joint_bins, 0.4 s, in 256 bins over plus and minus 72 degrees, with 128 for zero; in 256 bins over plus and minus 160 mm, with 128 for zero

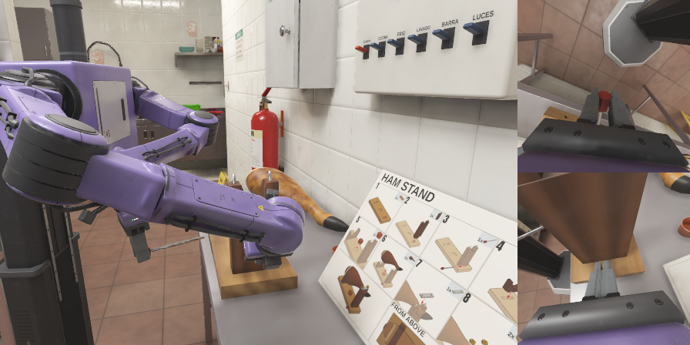R joints 75 57 78 86 118 69 -116, 486 -191 100, -14 73 -67, 98 20 0, 3. L joints 70 -15 75 100 31 111 -67, 209 -143 90, 10 8 -99, -51 86 2, 22. Torso joints 824. Base. Camera 468 -873 469, 2 97 -25, 100 -3 -1

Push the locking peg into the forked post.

128 128 128 128 128 128 128 17 122 121 119 113 128 113 111 4 128 128 128 128
